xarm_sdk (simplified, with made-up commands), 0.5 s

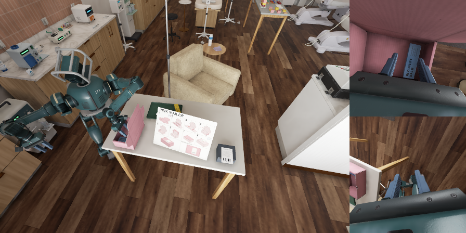R 391 -366 1034, 22 23 -95, -23 -93 -28, 35. L 498 105 962, 28 25 -92, 68 -74 1, 49. Base. Camera 1253 24 1929, -53 36 -76, 57 82 0
right.set_servo_cartesian([390.7, -366.2, 1034.3, -163.6, -8.8, -16.3])
right.set_gripper_position(273)
left.set_servo_cartesian([497.6, 105.1, 962.3, 179.7, -22.4, 42.7])
left.set_gripper_position(380)
base.move(0.0, 0.0, 0.0)

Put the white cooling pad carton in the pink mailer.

right.set_servo_cartesian([390.4, -365.8, 1034.9, -163.6, -8.8, -16.3])
left.set_servo_cartesian([393.5, 195.4, 984.0, 179.8, -22.4, 42.8])
base.move(0.0, 0.1, 0.0)
